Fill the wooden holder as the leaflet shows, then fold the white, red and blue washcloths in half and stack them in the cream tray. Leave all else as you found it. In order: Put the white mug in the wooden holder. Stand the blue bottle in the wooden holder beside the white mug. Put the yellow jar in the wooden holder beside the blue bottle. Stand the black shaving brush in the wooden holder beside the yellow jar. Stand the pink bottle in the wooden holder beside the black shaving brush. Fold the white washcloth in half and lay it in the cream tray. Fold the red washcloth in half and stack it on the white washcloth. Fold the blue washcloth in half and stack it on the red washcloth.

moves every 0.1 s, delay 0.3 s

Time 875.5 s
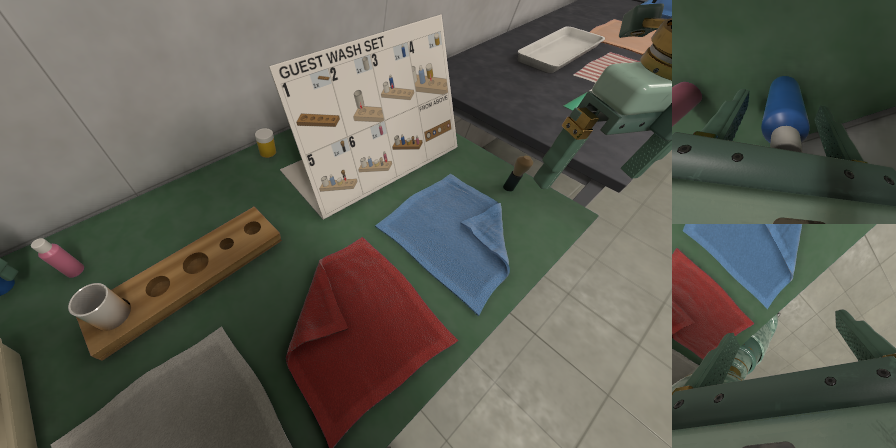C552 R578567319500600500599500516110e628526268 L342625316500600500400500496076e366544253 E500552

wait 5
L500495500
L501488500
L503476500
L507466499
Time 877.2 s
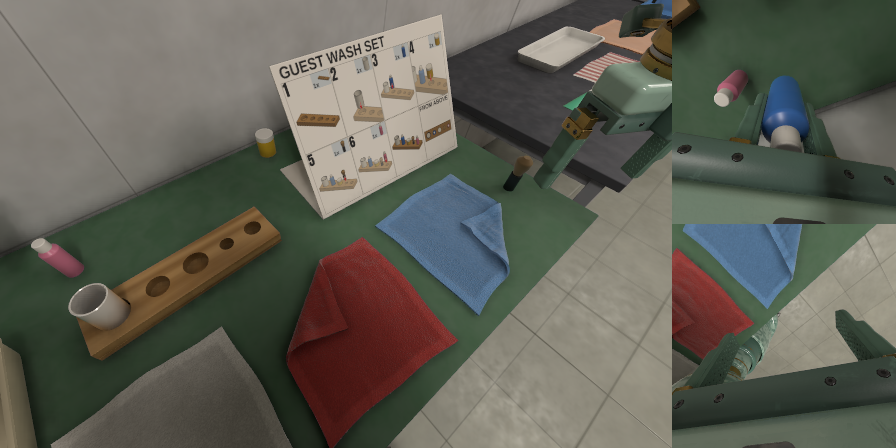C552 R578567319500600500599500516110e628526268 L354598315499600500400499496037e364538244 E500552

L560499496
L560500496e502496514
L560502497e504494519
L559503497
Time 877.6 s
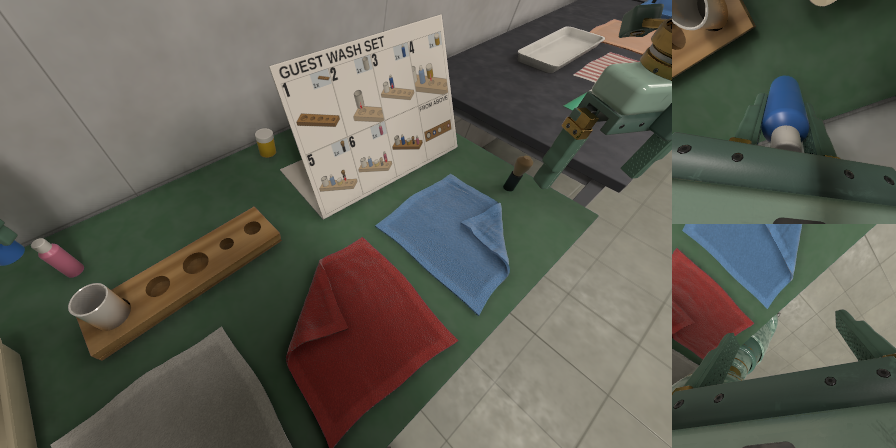C552 R578567319500600500599500516110e628526268 L375594315499600500400499496037e363538243 E500552

L555511497
L549520497
L541526497
L533527497
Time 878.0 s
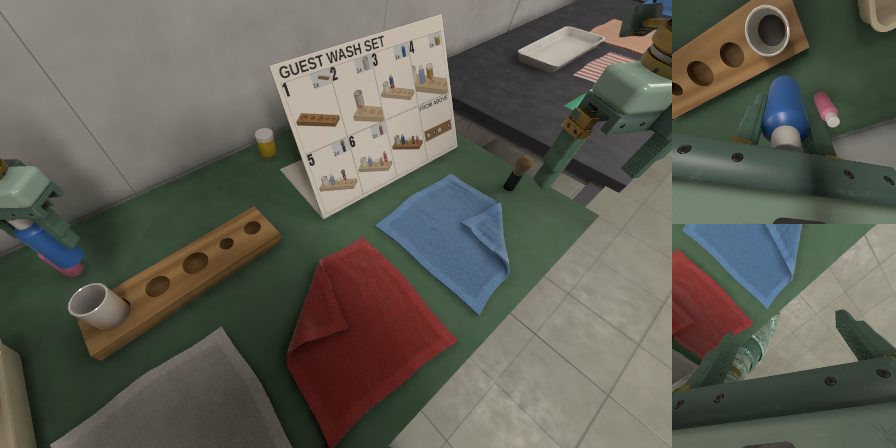C552 R578566319500600500599500516110e628526268 L399595314499600500400499496037e365536250 E500552

L522521497
L513513498
L506506499
hold
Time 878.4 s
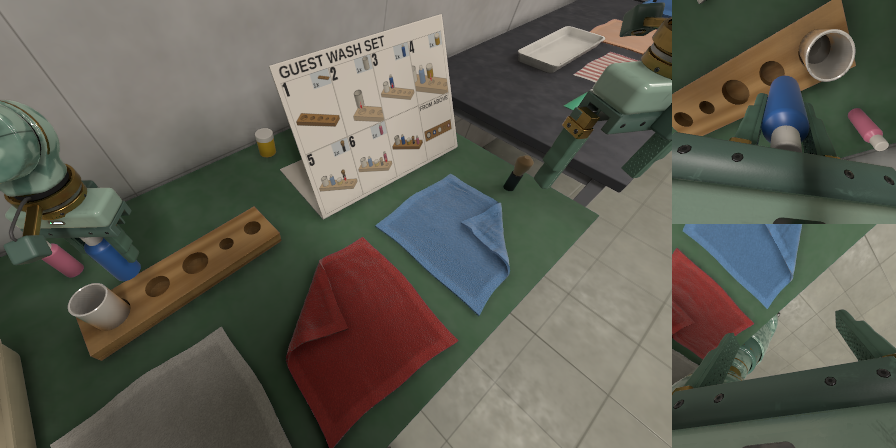C552 R578566319500600500599500516110e628526268 L416604313499600500400499496037e369538260 E500552

hold
hold
L500502500
L500506501
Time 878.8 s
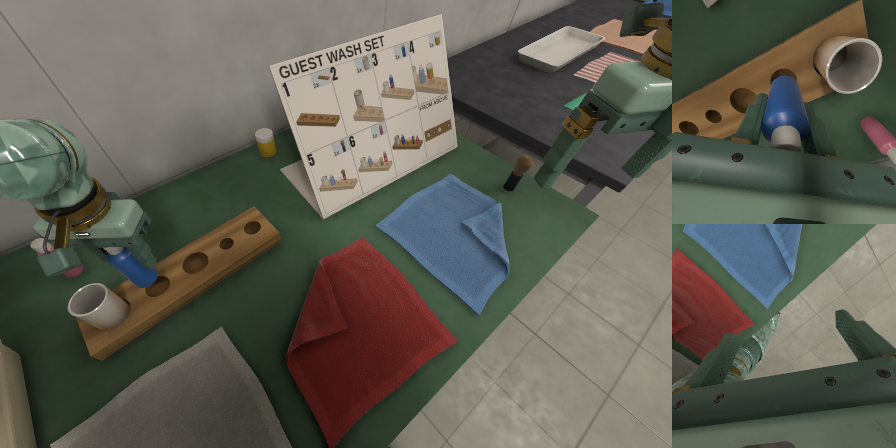C552 R578566319500600500599500516110e628526268 L420608313500600500400500496037e370539263 E500552

L501512501
L501517501
L501518500
L500517500
L500515499
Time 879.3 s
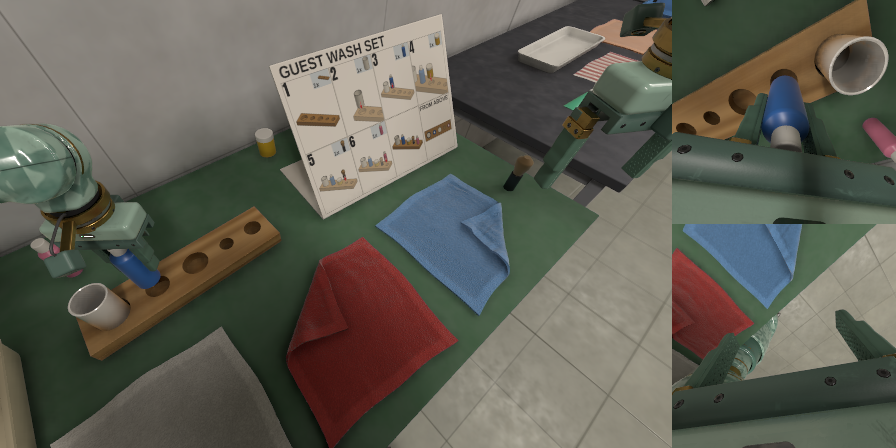C552 R578566319500600500599500516110e628526268 L420611313500600500400500496037e370540264 E500552

L500514499
L500511500
L500508500
L500504500
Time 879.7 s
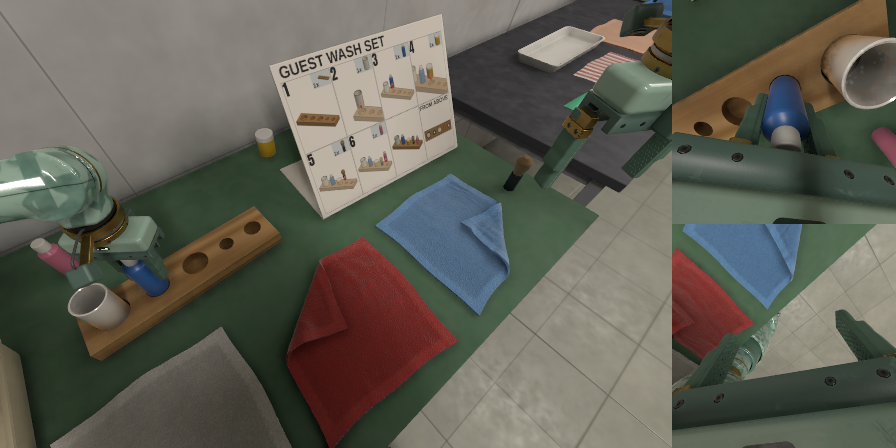C552 R578566319500600500599500516110e628526268 L420618313500600500400500496037e371543265 E500552

hold
hold
L500501499500500500515
hold
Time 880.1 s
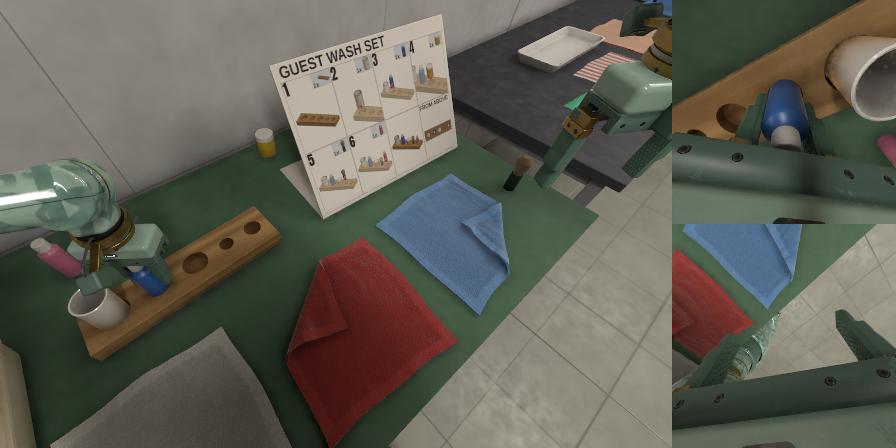C552 R578566319500600500599500516110e628526268 L420622313500600500400500496037e371544266 E500552

hold
hold
L500498500
L500497500
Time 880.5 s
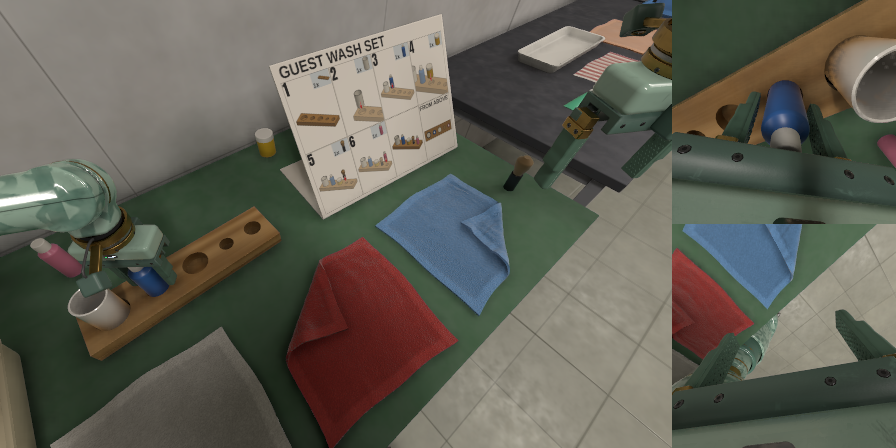C552 R578566319500600500599500516110e628526268 L420622313500600500400500496052e371544265 E500552

L500492500
L500484499
L500472500
L500462500
L497458499500499500500e497482494
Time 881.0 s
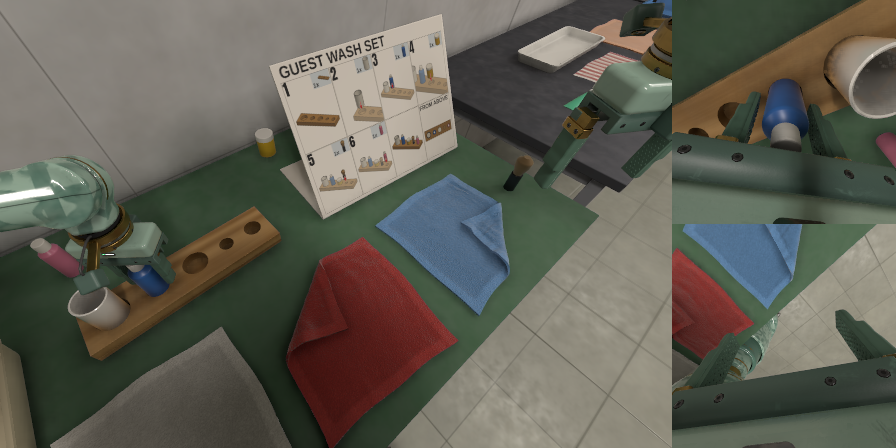C552 R578566319500600500599500516110e628526268 L420620313500600500400500496052e371544265 E500552

L492459496500497500500
L482465492500493500510
L470473488499489500500
L459483483499485500500
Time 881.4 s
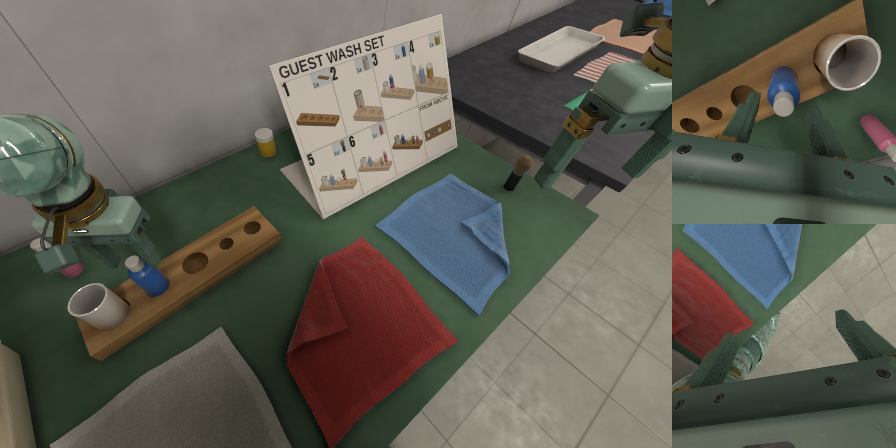C552 R578566318500600500599500516110e628526268 L419605313500600500400500495052e370538263 E500552

L453491479499483500500
L451497475500481501500
L451503472500481501500
L453508469500481501500
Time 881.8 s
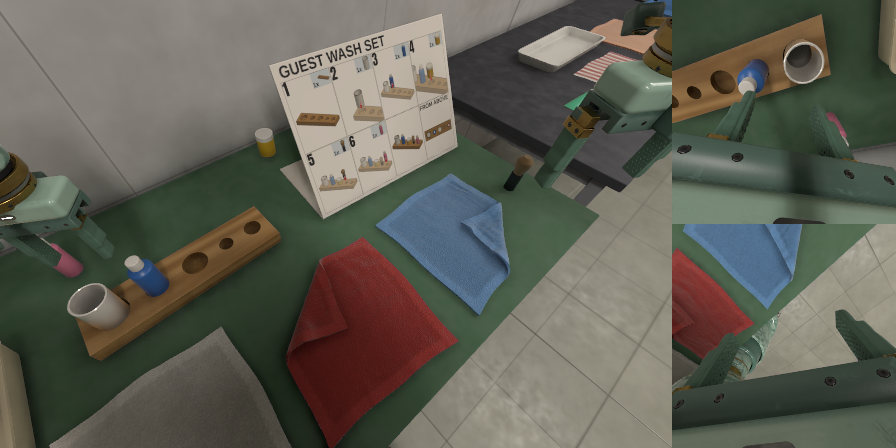C552 R578566318500600500599500516110e628526268 L406595307501600500402501478062e365536251 E500552

L453512468499481500500
L453514468499481500500
L453515470500481501500e505510460
L453516471500481501500e506510464
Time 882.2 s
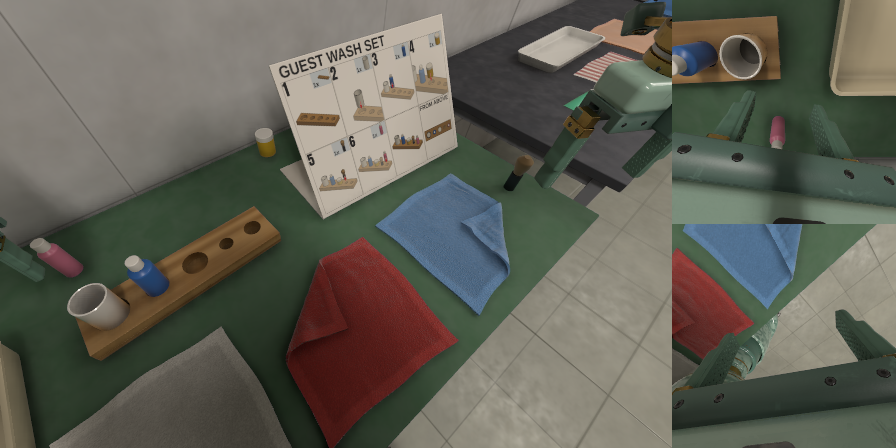C552 R578566318500600500599500516110e628526268 L386596295500600500412500453062e362540230 E500552

L452516473500481501500e506508471
L452516474500481501500e506505476
L453517474500482501500e505506481
L458515477500484500500e504506486
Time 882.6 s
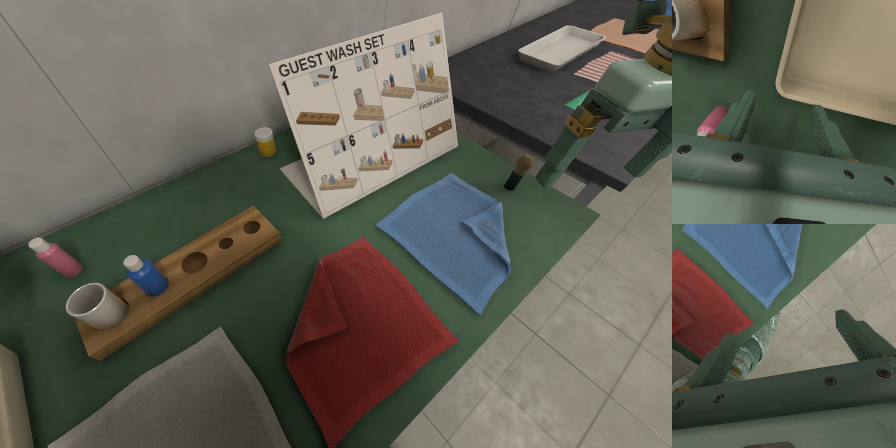C552 R578566318500600500599500516110e628526268 L367602283501600500428501431062e364543212 E500552

L466512481500487500500e502504491
L476508487500491501500e501502495
L487504493500495501500e500501498
L495501497e500501500
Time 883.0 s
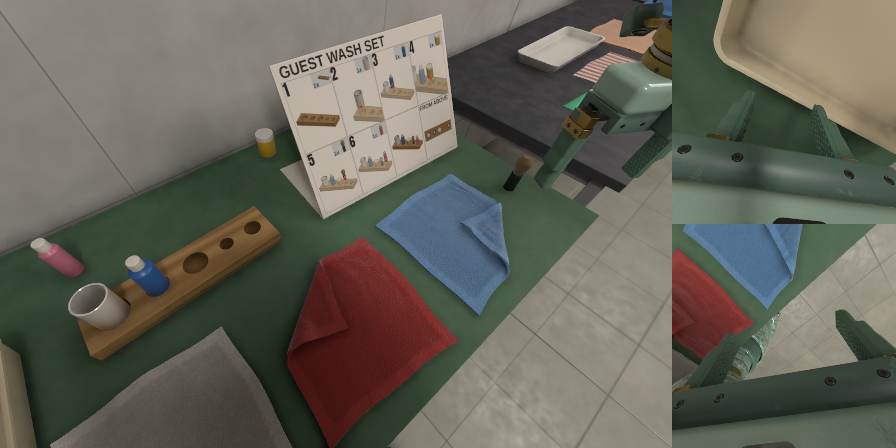C552 R578566319500600500599500516110e628526268 L348610273501600500447501415062e367546204 E500552

L499500500500499501500e499500500
L500499500e501501500
L500499500500500500500
hold
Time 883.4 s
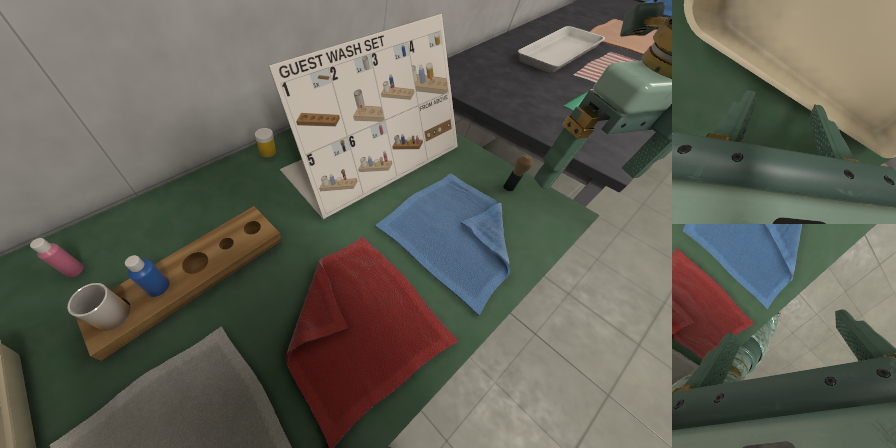C552 R578566318500600500599500516110e628526268 L343611270500600500453500412062e367547203 E500552

hold
B501499499
B506494494
B512487488
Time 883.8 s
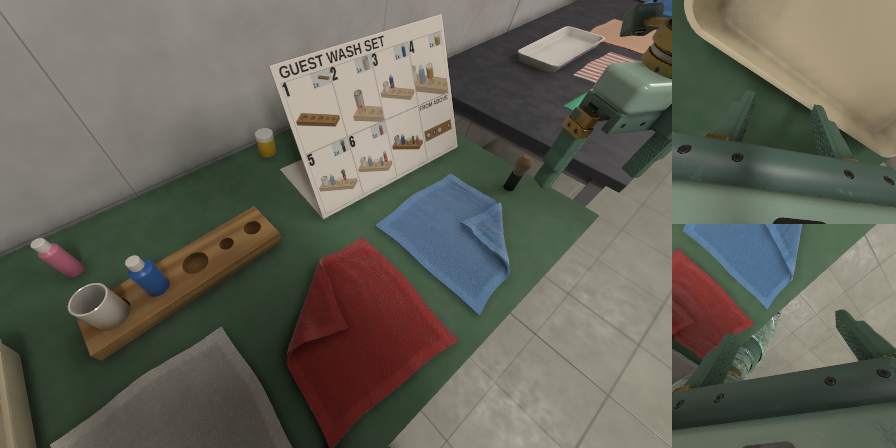C552 R578566319500600500599500516110e628526268 L343611270500600500453500412062e367547203 E500552

L502499501 B518481482
B523476477
B527472474
B528470472
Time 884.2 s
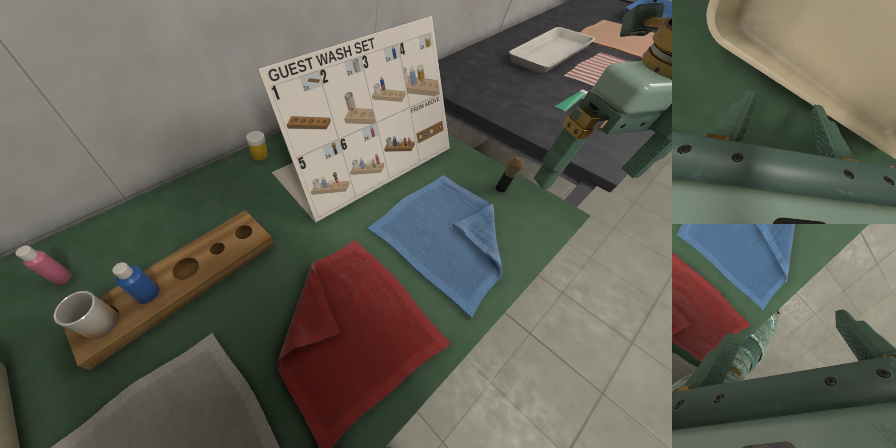C552 R579566319500600500599500516110e627526269 L343612270500600500453500412062e367547201 E500552

B528470472
B527471473
B525474476
B520478480
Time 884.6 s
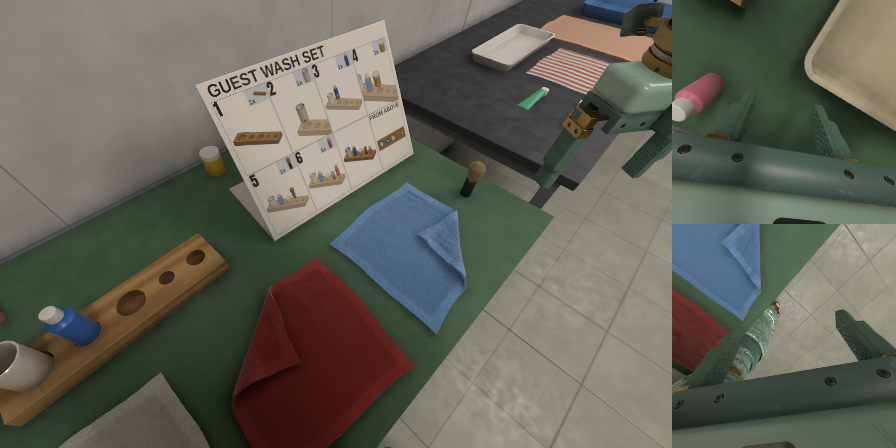C552 R578566318500600500599500516110e626526268 L343611270500600500453500412062e366547200 E500552

B515484485
B509491491
B504496496
B505496495
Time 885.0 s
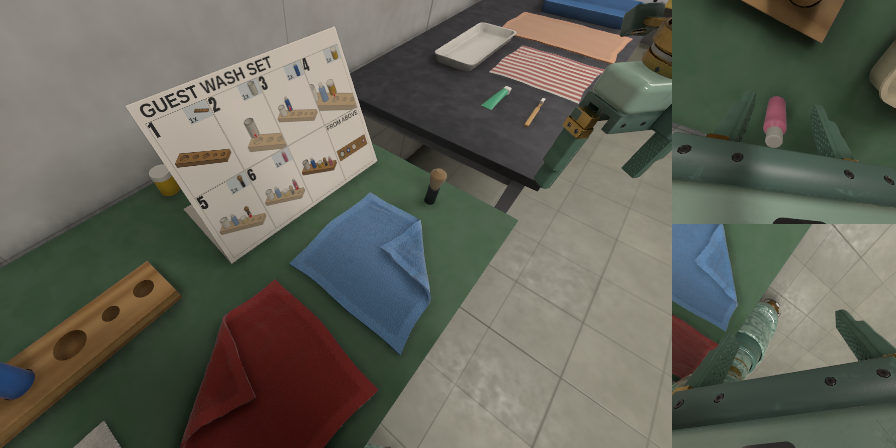C552 R578566318500600500599500516110e627526268 L343611270500600500453500412062e366547201 E500552

B510493491
B517488485
B522484480
B526480477
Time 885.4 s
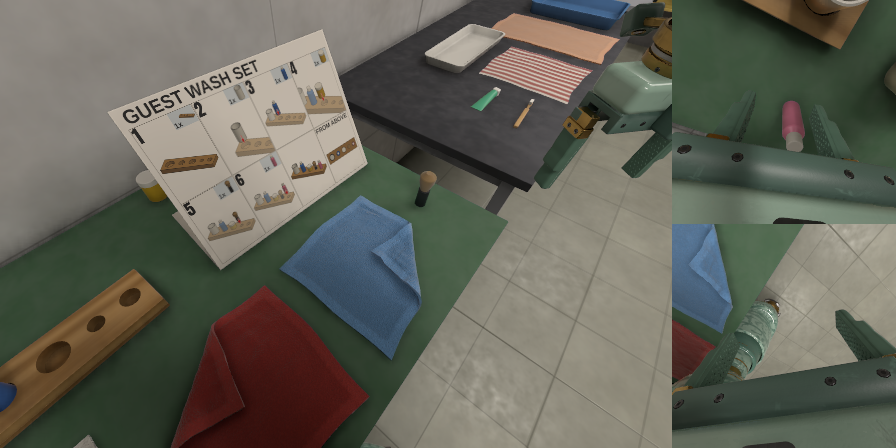C552 R579566319500600500599500516110e628526269 L343612270500600500453500412062e368547202 E500552

B528478475
B529477473
B529478473
B528479474
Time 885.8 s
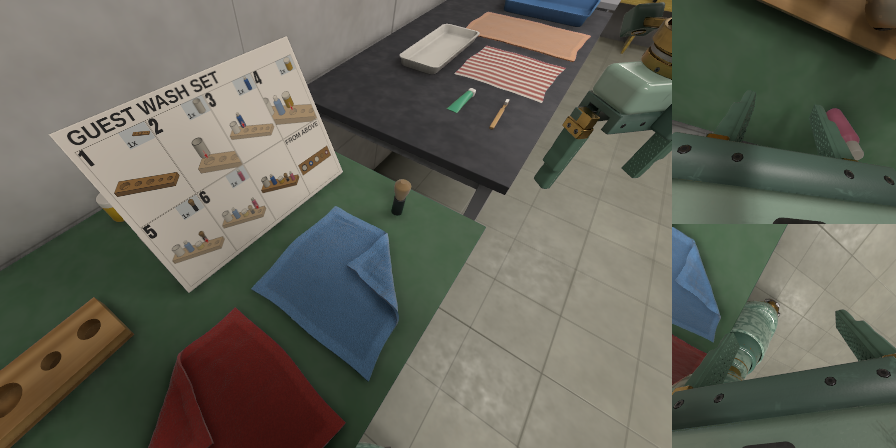C552 R578566319500600500599500516110e627526268 L343612270500600500453500412062e366547200 E500552

B525481477
B521484480
B516488485
B511492491
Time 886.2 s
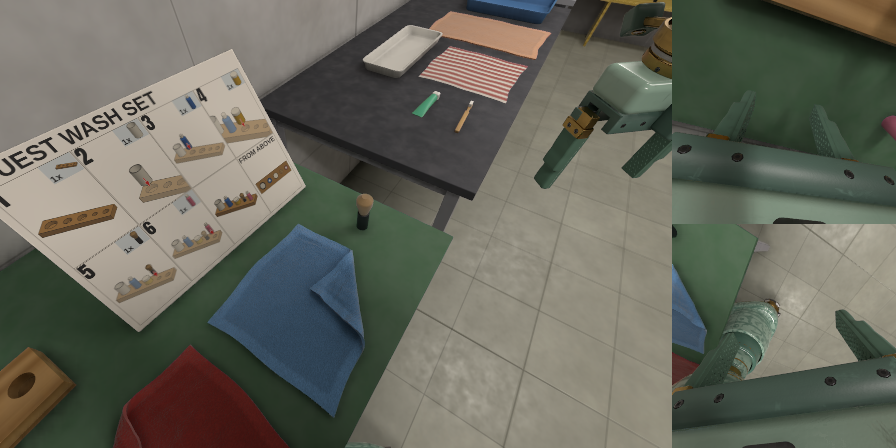C552 R578566318500600500599500516110e627526268 L343611270500600500453500412062e366547200 E500552

B505496496
hold
hold
hold
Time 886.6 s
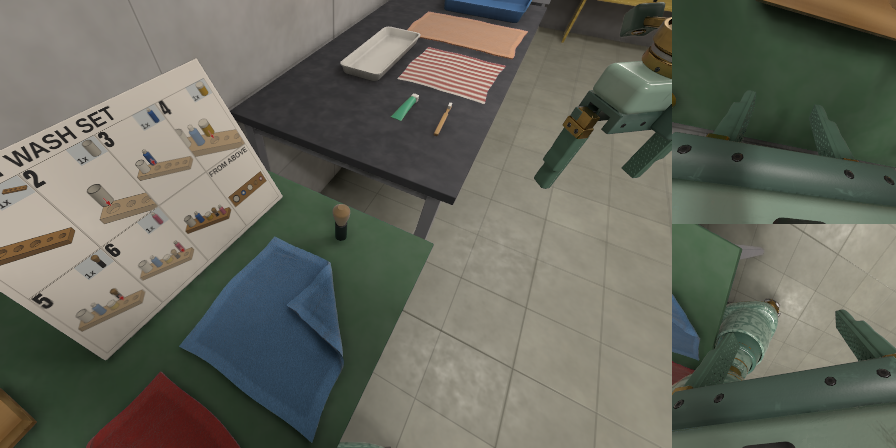C552 R578566318500600500599500516110e628526268 L343611270500600500453500412062e367547202 E500552

hold
hold
hold
hold
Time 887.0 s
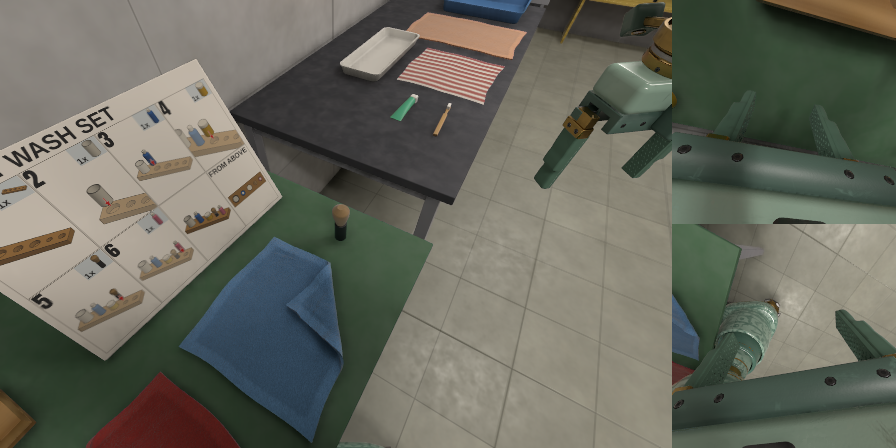C552 R578566319500600500599500516110e628526268 L343611270500600500453500412062e367547203 E500552

L500494500
L500485500500499500500
L500472500500498500500
L500462501500497500500e500493499
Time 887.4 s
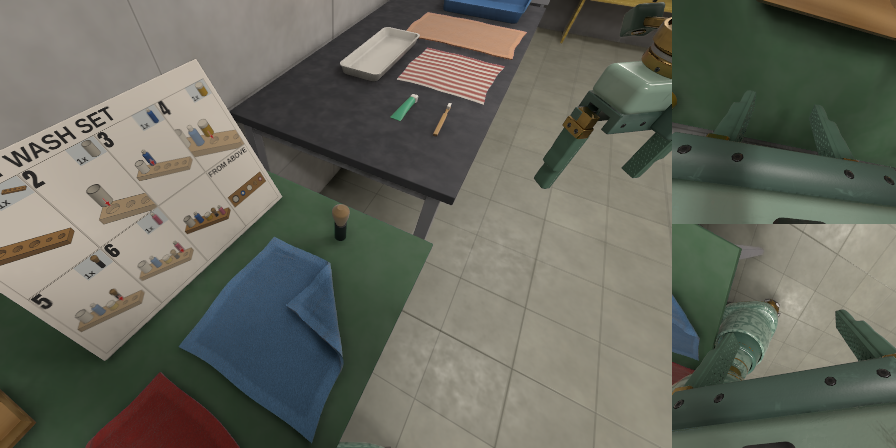C552 R578566319500600500599500516110e628526268 L343611270500600500453500412062e367547203 E500552

L501458506500496500500e497490507
L501460515500496500500e495489513
L501470528500496500500e491489527
L501482541499496500500e490491538
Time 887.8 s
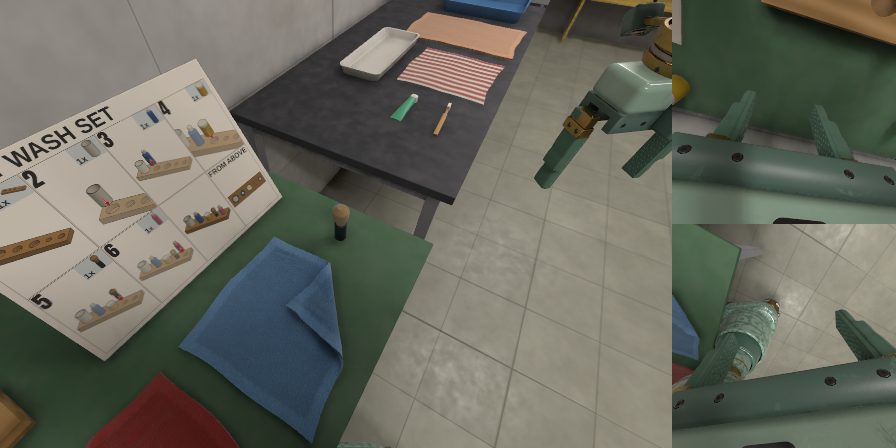C552 R578566318500600500599500516110e628526268 L343599271500600500456500410062e367544202 E500552

L501492551499495500500e490491548
L502498556500495500500e493493553
L502499558501496500500e497495556
L503500558501496501500
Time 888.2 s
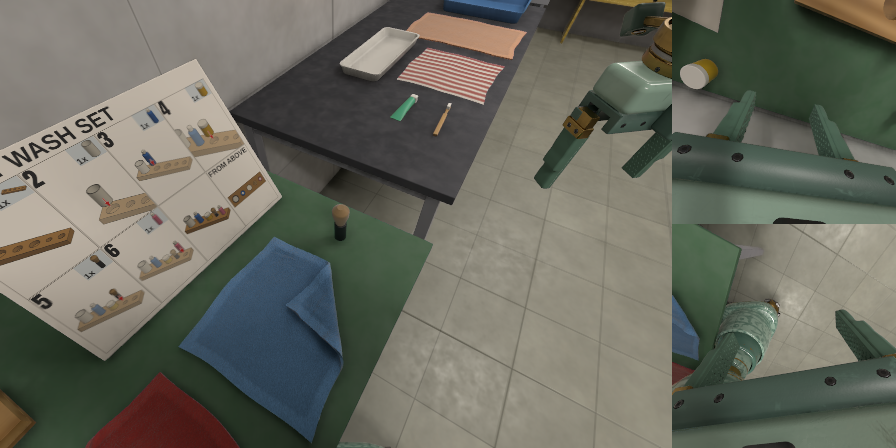C552 R578566318500600500599500516110e628526268 L344588284500600500462500408062e364540212 E500552

L502502557500496501500
L502506553500495501500
L501516542501495501500
L500527530501496501500
